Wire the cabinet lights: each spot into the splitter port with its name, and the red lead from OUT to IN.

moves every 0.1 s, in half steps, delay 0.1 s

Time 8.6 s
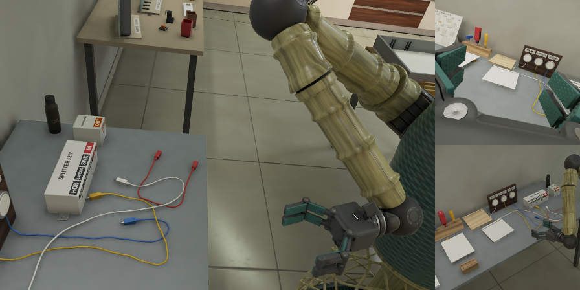C539 R555645358405508469470508595112e538568440

hold
R492502508502502496500e506486510
R476506524506508492500e514464526
R458508542510510484500e532436548
R444510554512512476500e529436582
R435510563514508472500e513462622
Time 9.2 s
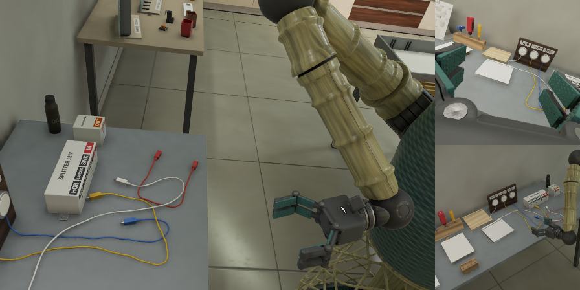C539 R546646365405519476477505597112e543557450

R429514569514504468500e503490654
R427514571512496470500
R429512569510490474500
R429512569508492476500
R427512571510496474500
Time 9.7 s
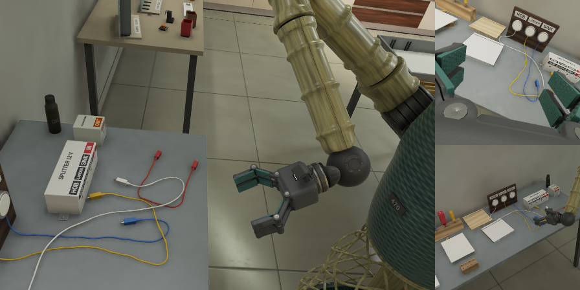C539 R527650384413545477474500597112e545559492

R425514571514500472500
R427512569514500472500
R429512569514500472500
R427514569512500470500
R429512567512502472500
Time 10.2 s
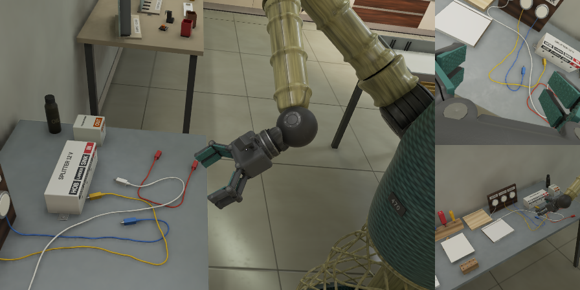C539 R507654403428568483473495596112e554562521

R433512565512500474500
R446508554510500478500
R460506540508500484500
R478504522506500490500
R492502508
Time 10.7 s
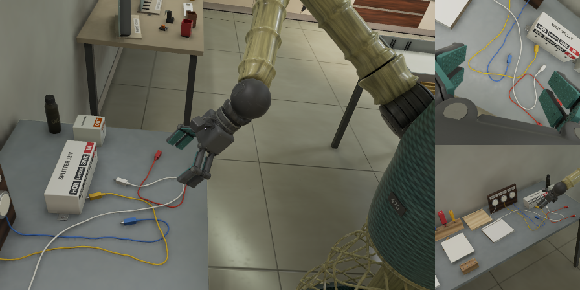C539 R494657416441580489472493596112e559564529

hold
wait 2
R500500498
hold
hold
R500502498500500500494
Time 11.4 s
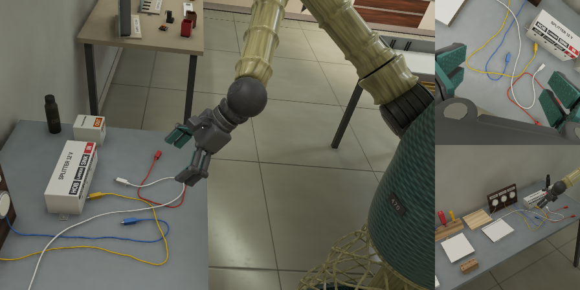C539 R494657416442580489472492596112e559564529

R488512506
R472526516502500498486
R456544528504498496500
R442556535504496494487
R436562539506496494500
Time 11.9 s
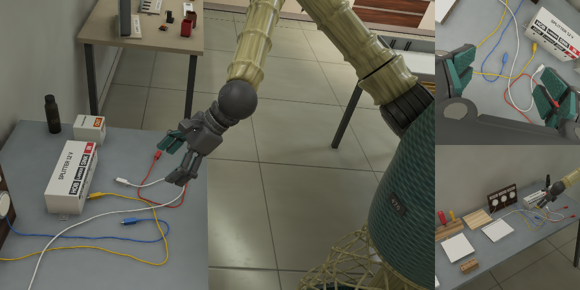C539 R487664421443582490471491595092e556569530

R434564539506496494487
R436566539504496494500
R434564539504498494487
R434564541506498496500
R434564539506496496488
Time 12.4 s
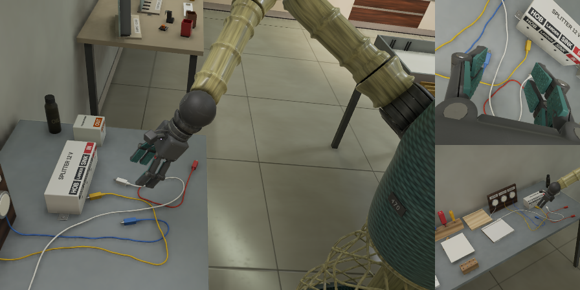C539 R469681432449586493467489594060e550579530

R438562537504496494500
R444556536504496494495
R456544528
R470528518502498498500
R486512508
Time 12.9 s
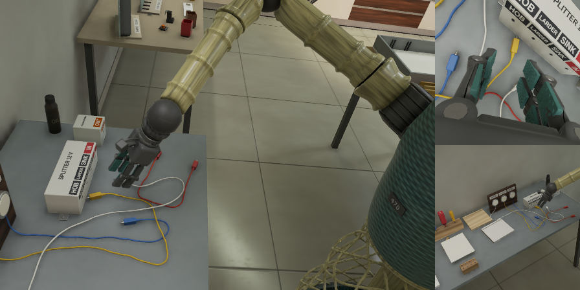C539 R454696441453588494464487592044e545586527

R496502502
hold
hold
R490508500502500488496
R480516500504500476492
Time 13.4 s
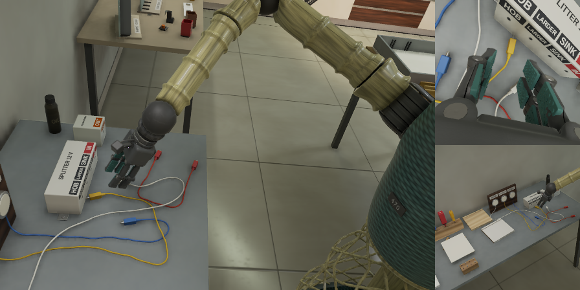C539 R452698442456590495463487592042e544587526

R474522498504500470500
R474522498504500468496
R474522500504500466500
R474522498502500466496
R474530498502500468500
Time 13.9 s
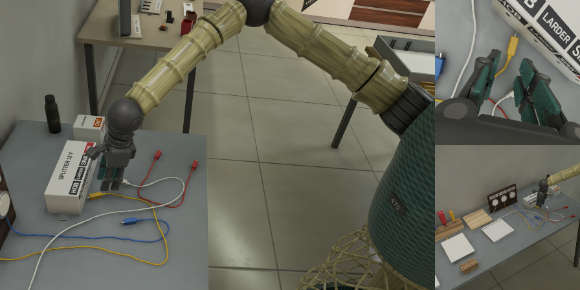C539 R445704442485599498460496592028e535595515

R476538500504500472500
R486540500502500482500
R494534498500500492500
R500518500
hold
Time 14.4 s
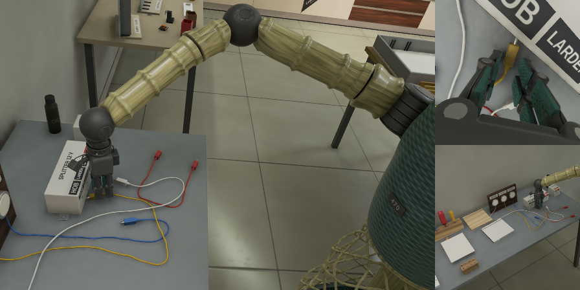C539 R442713442500600499460500592028e529605508

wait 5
R500498500
hold
hold
hold
R500502500
R500506500
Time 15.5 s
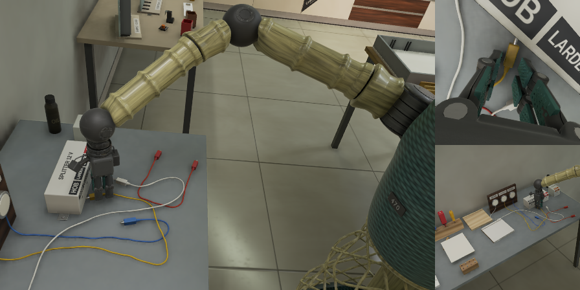C539 R442713442499600499460500592028e529605508

R500510498
R502510498
R502510500
R502510500
R500510500
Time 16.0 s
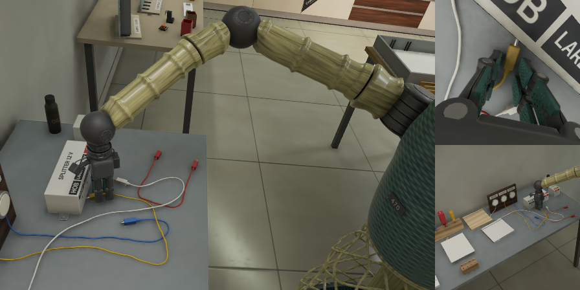C539 R442716442499600499460500592028e529606508

R500500500
hold
hold
hold
hold
hold
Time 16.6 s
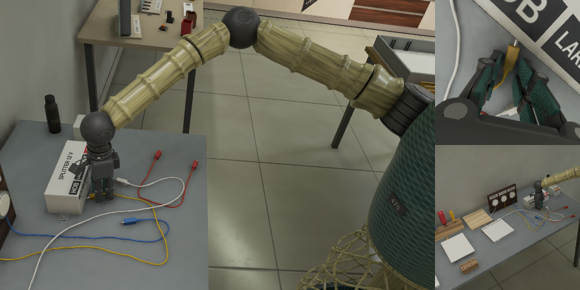C539 R442716442499600500460500592028e529606508

R500500498500500500473
hold
R500498498
hold
hold
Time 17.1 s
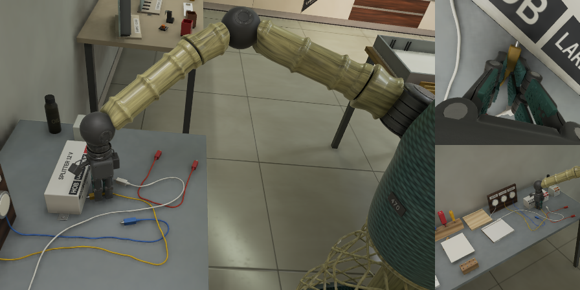C539 R442716442499600500460500592013e529606507

hold
R502498500
R508490500500506500500
R518480500500516500500
R520474502500524500500
R516472504500528500500
R512476506500530498500
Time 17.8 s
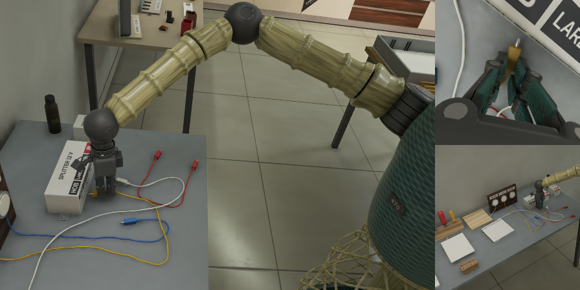C539 R445712443499600499472500596013e531601510

R506480508500532498500
R496484506500528500500
R488488504500522500500
R488494502502514500500
R494498500
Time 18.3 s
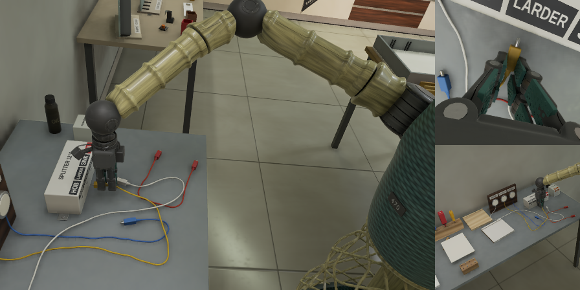C539 R444707444500600499497501600013e532599510

hold
hold
R498498500
R496498502498500500500
R494498502
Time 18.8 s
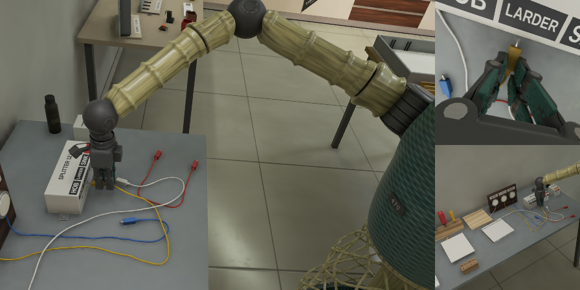C539 R443707445499600500498500600013e531599509

R490498500
R488498498
R490500498
hold
hold
